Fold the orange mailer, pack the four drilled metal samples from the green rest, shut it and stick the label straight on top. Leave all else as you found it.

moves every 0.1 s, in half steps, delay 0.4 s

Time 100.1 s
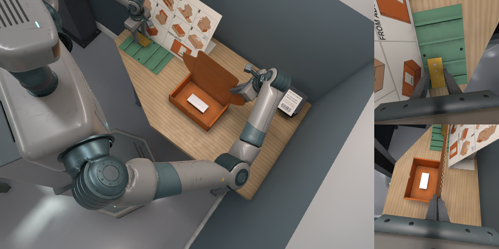C572 R570763369468591527564500577002e553723278 L467806457500600500438500422044e391702471

L542422421
L558446397
L569464382
L570472375500502500500
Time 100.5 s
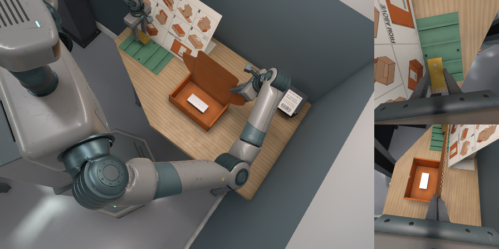C572 R570763369468591527564500577002e553723278 L468795454500600500438500422044e390698472

L572474372
L571474370
L573474371500502500500e627560466
L576474373e634556459
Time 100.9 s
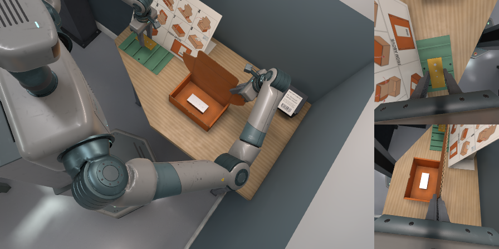C572 R571763369468591527564500576002e553723278 L477788439500600500438500422044e398703471

L580476377e638550451
L584480382500502500500e639548444
L591484388e638542436
L597488392499502498500
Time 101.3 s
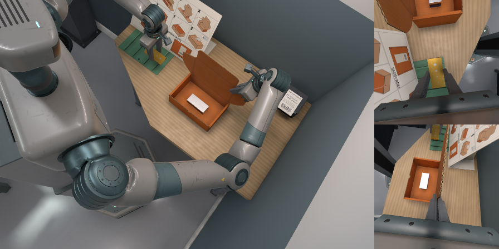C572 R570763369468591527564500576002e553723278 L489785419500600500437500422044e416714467

L604490398499502498500
L609492402
L614494407
L615494406499502498500
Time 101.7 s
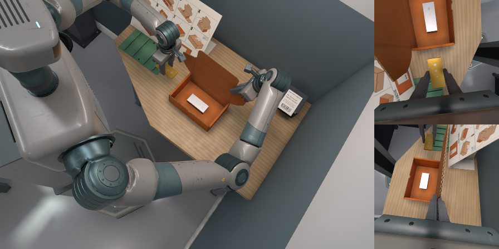C572 R571763369468591527564500576002e553723278 L503782400499600500437500423044e438722458

L611500410
L604506415
L581530433501502497500
L550560458
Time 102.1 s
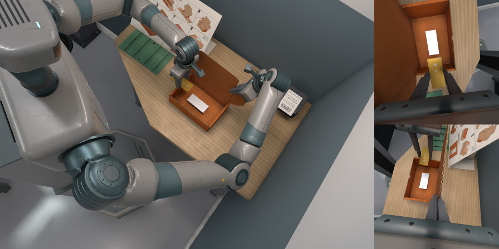C572 R571763369468591527564500576002e553723278 L523782382499600500436499423044e464726442

L522582480
L505590496
L498578501
L494558502
